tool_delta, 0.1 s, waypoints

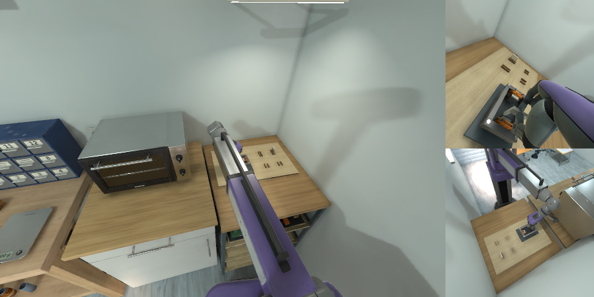R 65 671 699, -5 100 -1, 99 5 11, 0, tips 17 38 104, 20 53 103, 7 32 69, -8 29 64, -17 31 57. Base. Camera 787, 0 66 75, 100 0 0

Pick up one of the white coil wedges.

R500500501499500500500t501509494i502491493m500500501r500500499l500500501 B501500500
